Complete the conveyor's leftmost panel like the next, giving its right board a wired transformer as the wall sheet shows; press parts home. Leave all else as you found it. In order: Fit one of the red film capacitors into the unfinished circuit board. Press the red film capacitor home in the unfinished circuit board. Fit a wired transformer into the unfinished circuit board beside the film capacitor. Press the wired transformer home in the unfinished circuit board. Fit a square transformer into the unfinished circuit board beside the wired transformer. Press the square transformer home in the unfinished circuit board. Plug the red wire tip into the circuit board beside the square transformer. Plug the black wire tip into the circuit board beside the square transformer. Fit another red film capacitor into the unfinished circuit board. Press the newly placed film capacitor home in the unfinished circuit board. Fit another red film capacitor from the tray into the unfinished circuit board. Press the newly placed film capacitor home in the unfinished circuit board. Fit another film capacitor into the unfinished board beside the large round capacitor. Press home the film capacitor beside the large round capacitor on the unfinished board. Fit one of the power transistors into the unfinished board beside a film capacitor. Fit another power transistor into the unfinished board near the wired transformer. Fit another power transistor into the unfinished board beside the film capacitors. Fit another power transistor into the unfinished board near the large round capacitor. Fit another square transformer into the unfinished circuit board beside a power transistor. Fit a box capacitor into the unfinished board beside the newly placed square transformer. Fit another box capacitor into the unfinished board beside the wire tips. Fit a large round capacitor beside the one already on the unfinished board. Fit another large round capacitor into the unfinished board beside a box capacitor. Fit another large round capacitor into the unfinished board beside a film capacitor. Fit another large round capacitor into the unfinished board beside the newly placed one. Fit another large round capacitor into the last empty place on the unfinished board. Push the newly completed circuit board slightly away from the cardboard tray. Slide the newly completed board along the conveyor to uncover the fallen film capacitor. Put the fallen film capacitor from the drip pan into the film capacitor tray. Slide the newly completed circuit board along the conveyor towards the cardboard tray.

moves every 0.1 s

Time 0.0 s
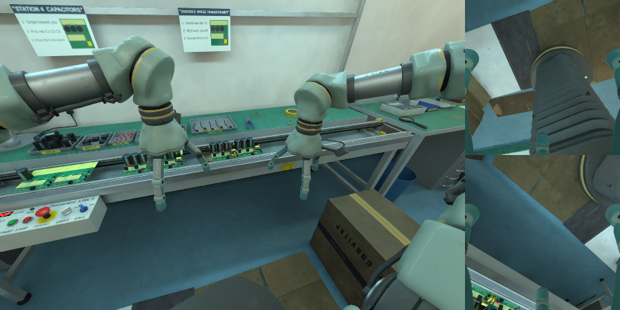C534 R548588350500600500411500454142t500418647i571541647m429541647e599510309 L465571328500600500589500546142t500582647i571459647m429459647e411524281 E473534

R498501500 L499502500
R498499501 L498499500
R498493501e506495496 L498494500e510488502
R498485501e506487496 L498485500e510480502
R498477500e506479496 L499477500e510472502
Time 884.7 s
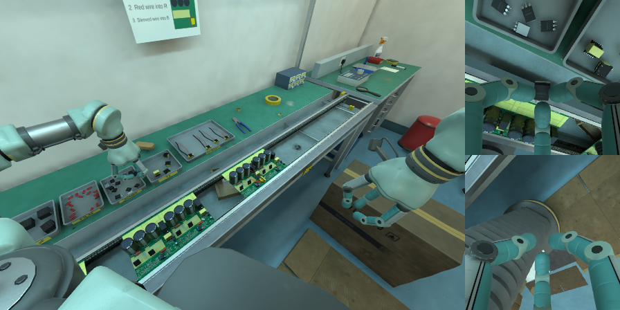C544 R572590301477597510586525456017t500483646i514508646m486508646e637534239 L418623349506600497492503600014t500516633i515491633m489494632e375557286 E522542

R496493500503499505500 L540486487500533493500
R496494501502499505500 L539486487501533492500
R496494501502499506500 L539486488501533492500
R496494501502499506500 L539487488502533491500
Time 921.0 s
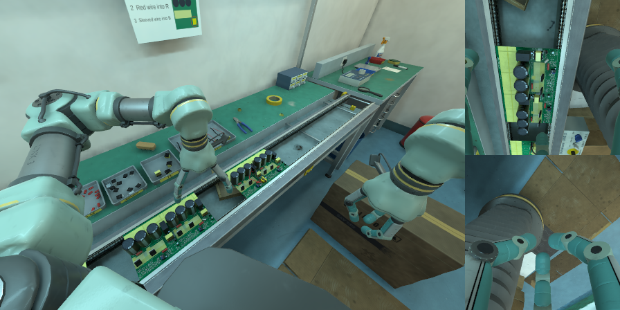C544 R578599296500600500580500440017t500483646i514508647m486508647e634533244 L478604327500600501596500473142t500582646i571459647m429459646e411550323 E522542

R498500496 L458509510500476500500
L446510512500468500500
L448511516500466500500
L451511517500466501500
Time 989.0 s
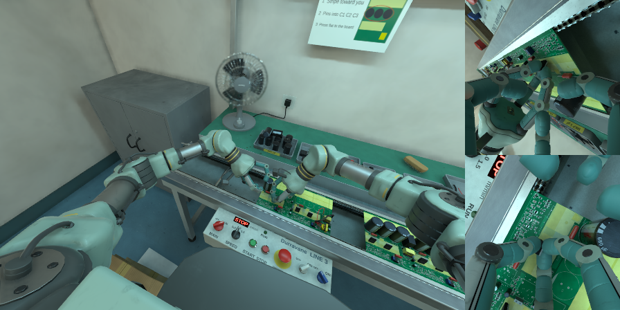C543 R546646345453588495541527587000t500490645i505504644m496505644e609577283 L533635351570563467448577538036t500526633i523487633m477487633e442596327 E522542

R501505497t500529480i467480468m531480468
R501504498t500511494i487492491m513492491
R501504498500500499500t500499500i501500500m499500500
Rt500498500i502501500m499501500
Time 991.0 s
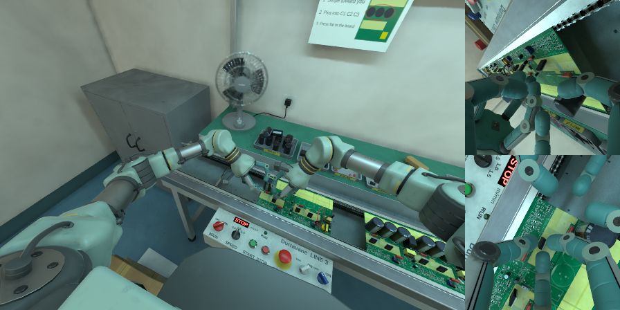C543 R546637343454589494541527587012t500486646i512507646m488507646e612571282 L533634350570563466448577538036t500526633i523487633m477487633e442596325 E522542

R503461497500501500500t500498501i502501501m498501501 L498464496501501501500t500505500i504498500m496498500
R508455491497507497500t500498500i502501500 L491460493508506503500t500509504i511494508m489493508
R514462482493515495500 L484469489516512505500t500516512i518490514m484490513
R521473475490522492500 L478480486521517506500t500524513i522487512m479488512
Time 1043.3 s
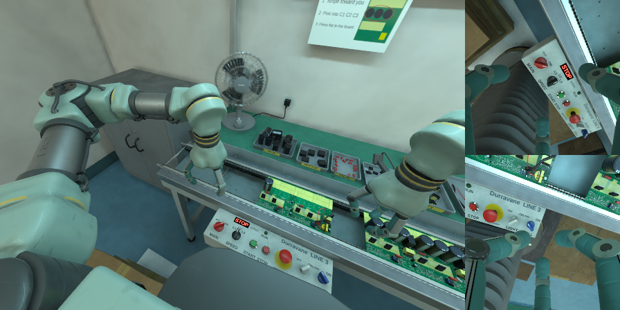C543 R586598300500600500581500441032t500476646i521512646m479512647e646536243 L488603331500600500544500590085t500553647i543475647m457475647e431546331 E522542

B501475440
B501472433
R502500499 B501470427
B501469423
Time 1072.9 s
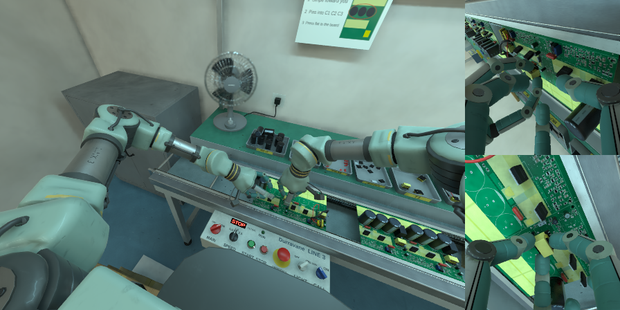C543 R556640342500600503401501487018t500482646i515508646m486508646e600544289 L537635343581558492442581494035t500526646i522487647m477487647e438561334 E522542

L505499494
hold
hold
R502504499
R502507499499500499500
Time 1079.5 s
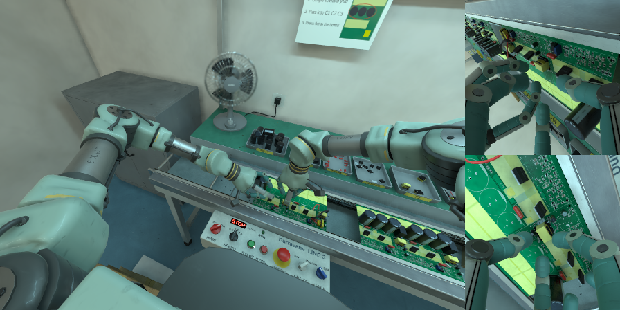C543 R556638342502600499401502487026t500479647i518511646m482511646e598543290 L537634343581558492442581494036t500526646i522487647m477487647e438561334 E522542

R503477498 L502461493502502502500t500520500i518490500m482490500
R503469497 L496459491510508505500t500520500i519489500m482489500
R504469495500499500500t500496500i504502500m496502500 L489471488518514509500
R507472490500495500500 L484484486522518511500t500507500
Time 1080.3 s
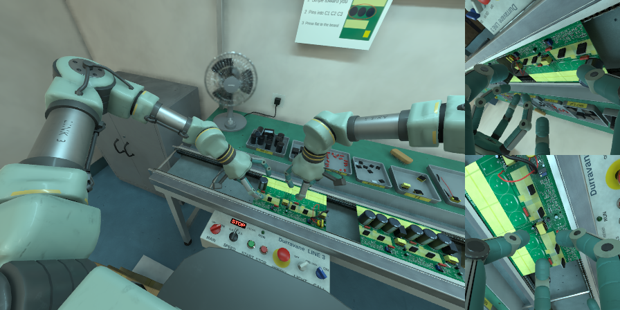C543 R561620336502600499404502471035t500475647i522513646m478513646e606529283 L524618340565576493436560548084t500550647i544475647m457475647e434536331 E522542

R520487474500481500500 L478491490519522513500e454514485
R519488473499482500500 L478491490518524513500e462503485
R520486474500482501500 L479490491517525513500e465499485
R520487474500482501500 L478490491516526513500e468497485
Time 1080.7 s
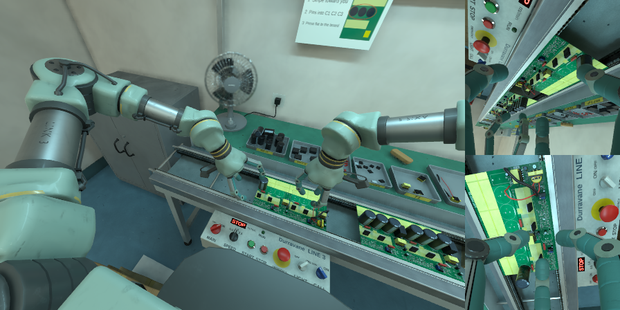C543 R567614327501600500414501449035t500475647i522513646m478513646e615523275 L515614337551586495449535579084t500551647i544475647m457475647e429534329 E522542

R520487474500481500500 L478490492515527513500e470496485
R519487474499482500500 L478490492514528514500e470498486
R519486474499482500500 L478491492513529514500
R519486474500482500500 L478490492512529514500
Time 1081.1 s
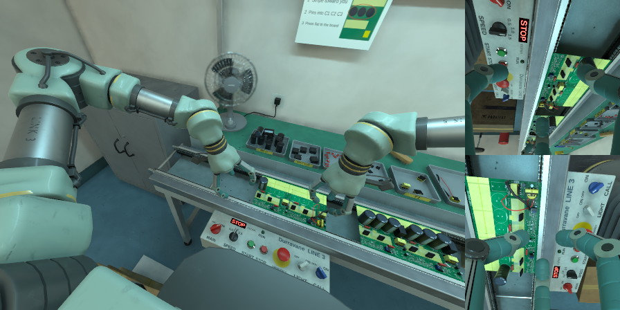C543 R573609317501600500428500430035t500475647i522513646m478513646e622519267 L505611335534594497476512596084t500551647i544475647m457475647e428530327 E522542

R519487474500481500500 L479490492511530513500e472495485
R519487473500482500500 L479490492509530514500e471498486
R520487474500482500500 L479491492507531514500
R520486474500482500500 L479490493506531514500e473499487
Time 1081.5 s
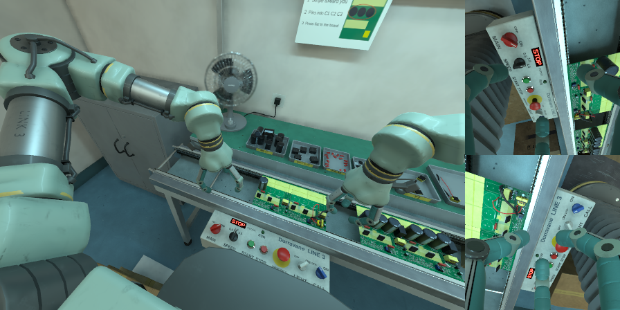C543 R578605309500600501444501417035t500475647i522513646m478513646e629515256 L497607333519598499509500600084t500551647i544475647m457475647e429524326 E522542

R519487475499482500500 L479490493505530514500e472501487
R516488479499485500500 L483492494503525512500
R513492484500489500500 L488494495502519509500
R509495491500494500500 L494497497501511505500
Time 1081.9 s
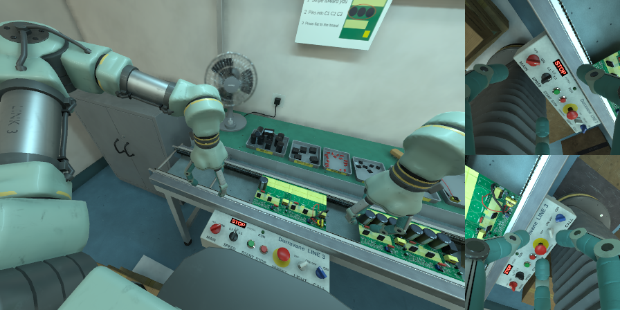C543 R584599300500600500464500407035t500475647i522513646m478513646e634513247 L488603330502600500546499589084t500551647i544475647m457475647e429520325 E522542

hold
R503500499
hold
hold
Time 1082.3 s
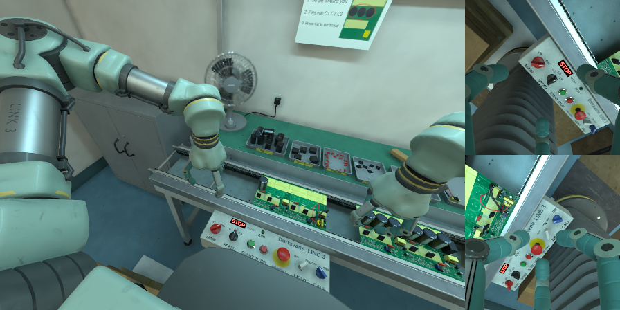C543 R585599299500600500466500406035t500475647i522513646m478513646e635513245 L487603330500600500549500587084t500551647i544475647m457475647e430520324 E522542

hold
hold
R504500500 L503500500
hold
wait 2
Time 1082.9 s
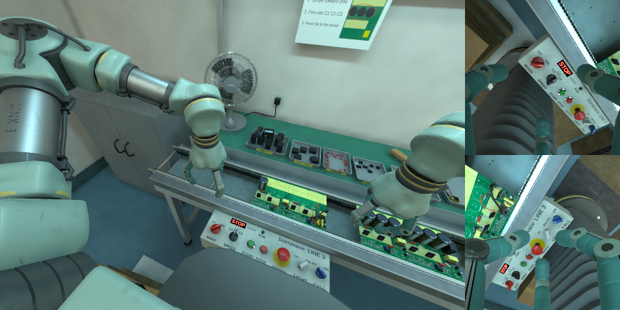C543 R585599299500600500466500406035t500475647i522513646m478513646e635513245 L487603330500600500549500587084t500551647i544475647m457475647e430520324 E522542

hold
B500500495
B500499485
B500497474
R505501500 B501496464
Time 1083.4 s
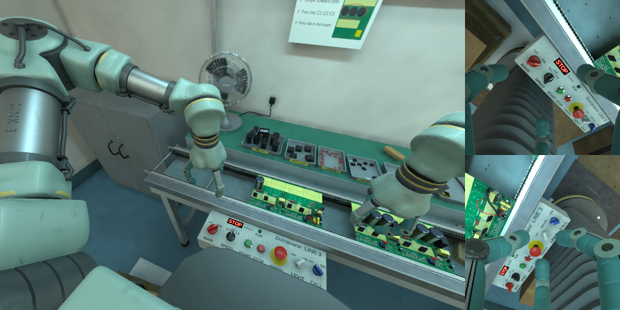C543 R586598299500600500466500406035t500475647i522513646m478513646e635513245 L488603330500600500549500587084t500551647i544475647m457475647e431520324 E522542

B501496454
L504500500 B501495445
B501494437
B501493431
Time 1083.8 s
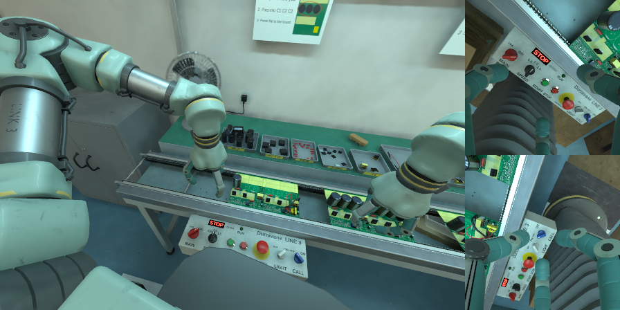C543 R586599299500600500466500406035t500475647i522513646m478513646e636513242 L488603330500600500549500587084t500551647i544475647m457475647e433520326 E522542

B501493425
B501492421
B501492419
B500492418
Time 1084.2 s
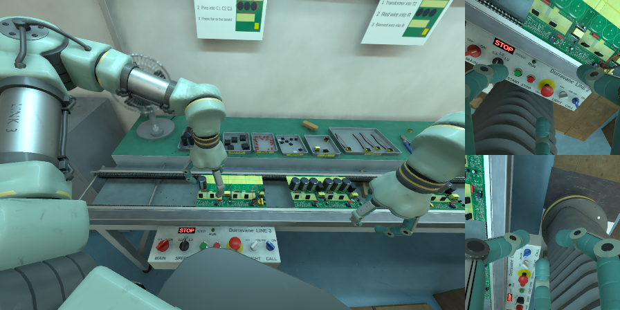C543 R586599299500600500466500406035t500475647i522513646m478513646e635513245 L488603330500600500549500587084t500551647i544475647m457475647e430520324 E522542

B500492418
B501492420
B501493423
B501493428
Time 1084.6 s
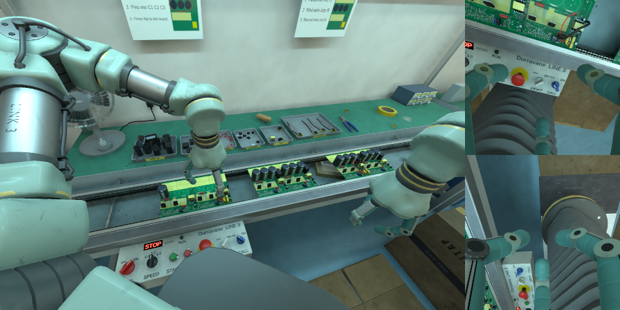C543 R585599300500600501466500406035t500475647i522513646m478513646e634513247 L487603331500600500549500587084t500551647i544475647m457475647e429520325 E522542

B501493435
R499500505 B501494442
L497504510499500500500 B500495449
B500497458
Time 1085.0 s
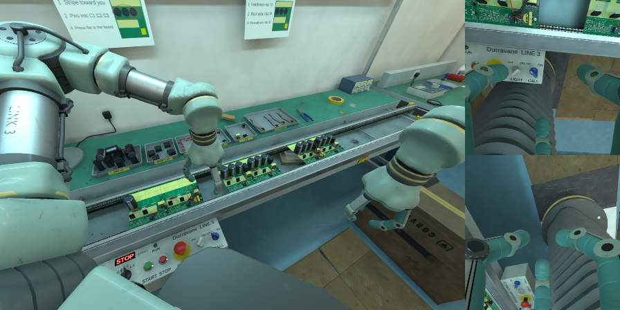C541 R582598306500600501467501406035t500475647i522513646m478513646e627513259 L484602337500600501549499587084t500551647i544475647m457475647e423522333 E522542

B501498469
B501499479
L501502502 B502498488
B503499490
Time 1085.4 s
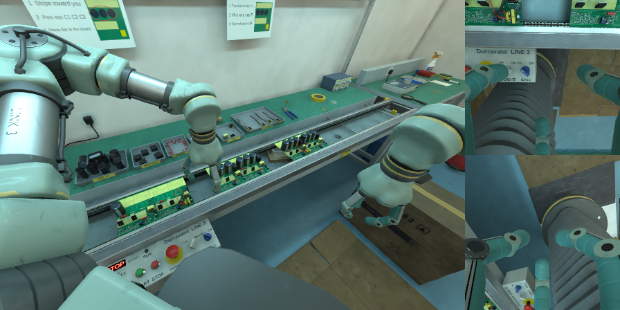C541 R582599308500600501466501406035t500475647i522513646m478513646e627514263 L484603339500600501549499587084t500551647i544475647m457475647e423523335 E522542

B505502483
B507506470
B510510456
B512514445
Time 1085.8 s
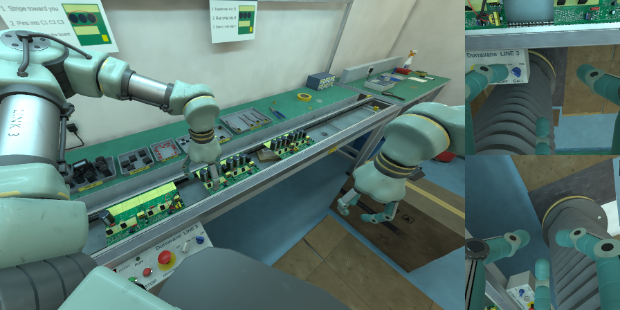C541 R581599312500600501466501406035t500475647i522513646m478513646e623515270 L482603343500600501549499587084t500551647i544475647m457475647e420525339 E522542

B513517436
B514518430
B515519426
B516519424
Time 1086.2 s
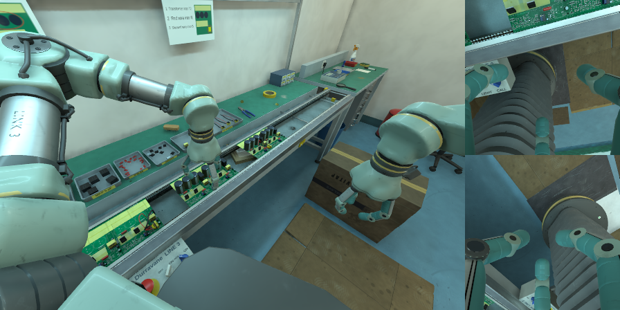C541 R580600313500600500467500406035t500475647i522513646m478513646e623515270 L482604344500600500549500587084t500551647i544475647m457475647e421525338 E522542

B515519424
R502500502 B515518428
B514516434
B513514442
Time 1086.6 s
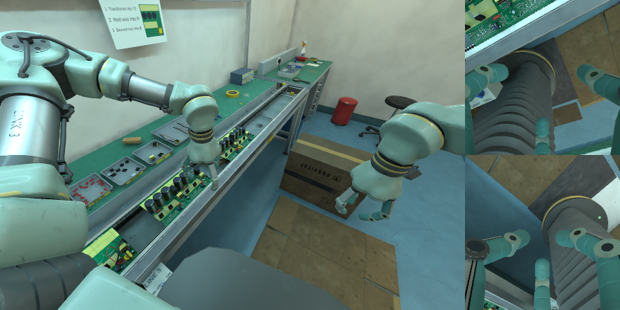C541 R580600313500600501466501406035t500475647i522513646m478513646e623515268 L482604343500600501549500587084t500551647i544475647m457475647e422525341 E522542

B510511453
B507508466
B504505479
hold
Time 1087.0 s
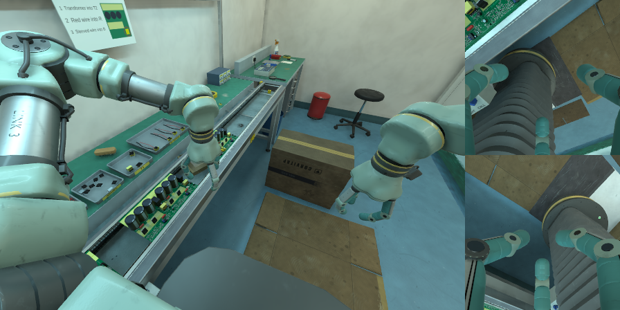C541 R580600312500600501466501406035t500475647i522513646m478513646e622515269 L482604343500600500549500587084t500551647i544475647m457475647e420525338 E522542

hold
hold
hold
hold
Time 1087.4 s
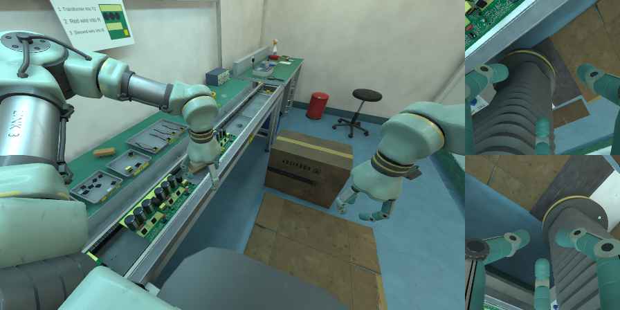C541 R580600313500600501467501406035t500475647i522513646m478513646e622515270 L482604344500600501549499587084t500551647i544475647m457475647e420525339 E522542

R502502503 L480504497500494500500t500506500i505497500m494497500e459507481
L458506490500488500500t500514500i512493500m487493500e435522470
L441507485500483500500t500522500i519489500m481489500e418530457
L439507484500482500500t500526500i523487500m477487500e420533449
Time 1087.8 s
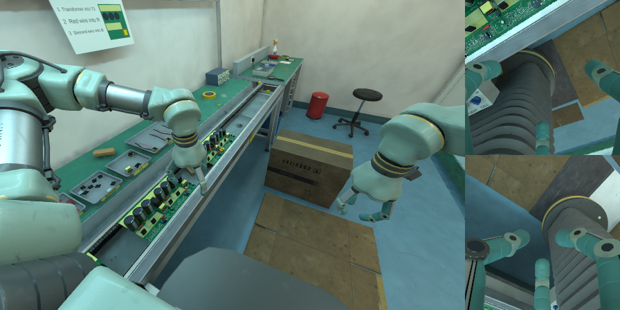C541 R580600312500600501466501406035t500475647i522513646m478513646e622515270 L469606340500600501538499592109t500563647i554469647m446469647e406532333 E522542

L441506485499482500500t500517500e426536443
L443506485499483500500t500510499m490494499e430543436
L444506486499483501500e436547431
R502501503 L444507485499483501500
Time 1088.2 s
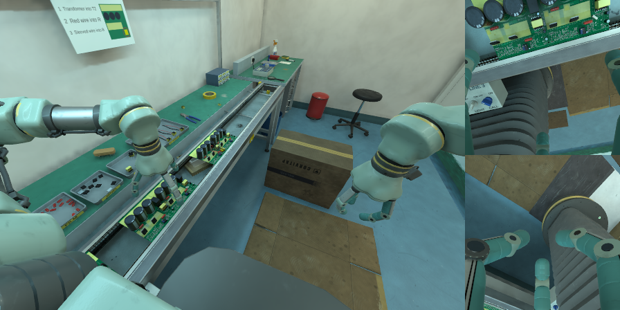C541 R581600313500600501467501406035t500475647i522513646m478513646e623515270 L447608334500600501516499599142t500581647i571459647m429459647e385545316 E522542

L444507485499483501500
L445508485499483501500
L445508485499483501500
L444508485499483501500
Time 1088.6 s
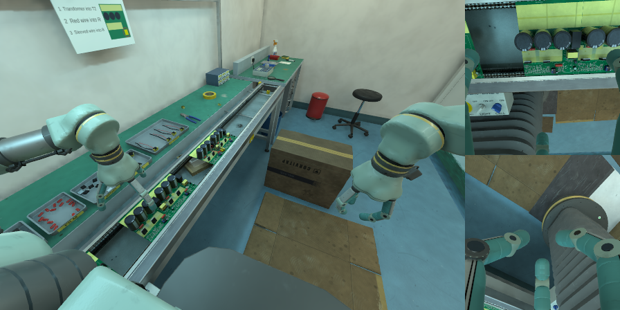C541 R581600313500600501466501406035t500475647i522513646m478513646e623515270 L425610328500600500494500600142t500582646i571459647m429459647e372561294 E522542

L443507485500482500500
L442507485500482501500e486523412
L441506485500483501500e490508413
L441506485499483501500
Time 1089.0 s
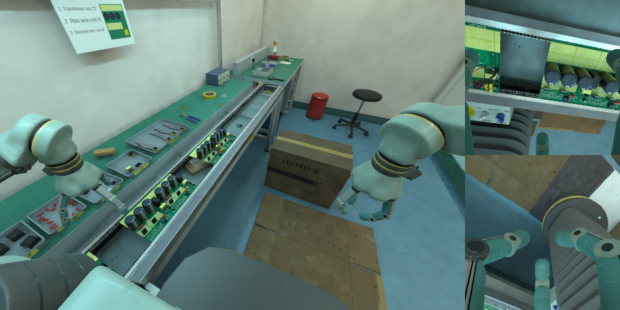C541 R581600313500600501466501406035t500475647i522513646m478513646e623515270 L403612321500600500471500596142t500582646i571459647m429459647e367570272 E522542

L441506485499483501500
L441508485500483501500
L441508485500483501500e504503432
L441508485500482501500e506504440
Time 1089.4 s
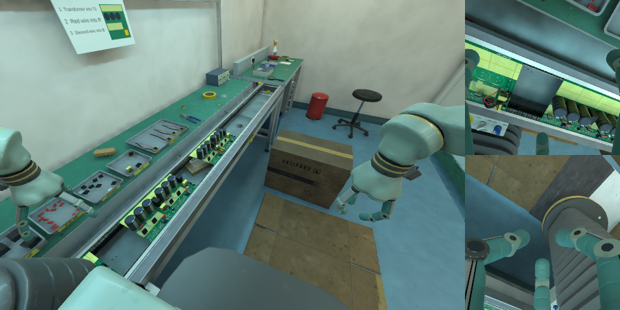C541 R581600313500600501466501406035t500475647i522513646m478513646e623515270 L380614315499600500451500587142t500582646i571459647m429459647e367569256 E522542

L441508485500482501500e507503447
L441507485500483500500e507501454
L442508484500483500500e507501459
L442508484500483500500
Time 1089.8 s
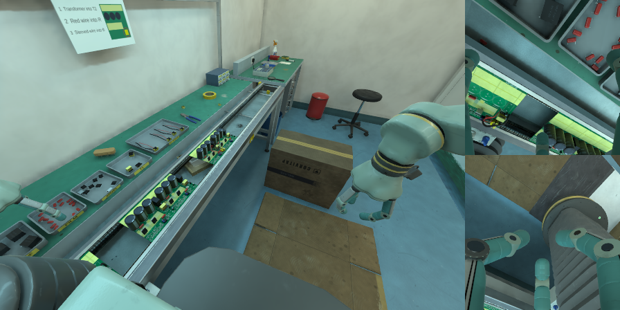C541 R581600313500600501466501406035t500475647i522513646m478513646e623515270 L358616309500600500433500574142t500582646i571459647m429459647e368569248 E522542

L442508484500482501500e505494469
L441507485500483501500
L441507485500483501500
L443507485500483501500
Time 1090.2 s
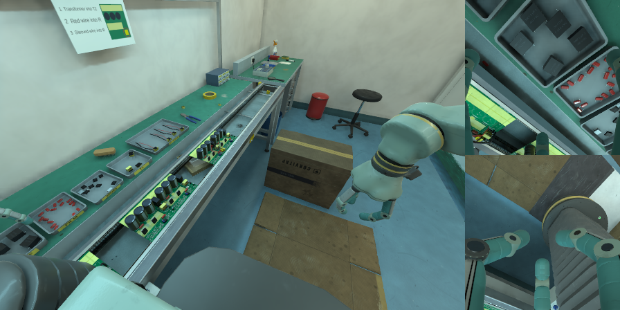C541 R581600313500600501466501406035t500475647i522513646m478513646e623515271 L336618302500600500418500557142t500582646i571459647m429459647e368567246 E522542

L453506488500485501500
L465505491500489501500
L481503496
L493502499499498501500
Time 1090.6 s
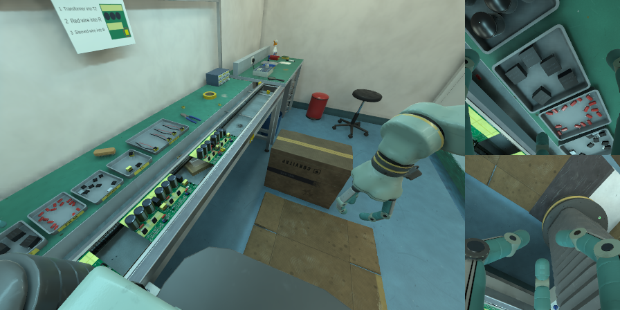C541 R581600313500600501466501406035t500475647i522513646m478513646e623515270 L322620298500600500410500544142t500582646i571459647m429459647e367565250 E522542

hold
hold
hold
hold
hold
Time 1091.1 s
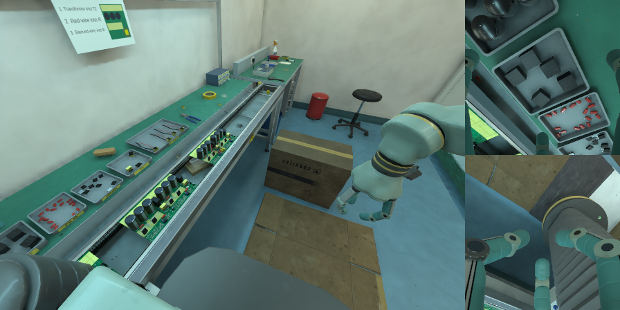C541 R581600313500600501466501406035t500475647i522513646m478513646e623515270 L320620298499600499410499543142t500582646i571459647m429459647e367565250 E522542

L501501503
L501501504
L501502504
hold
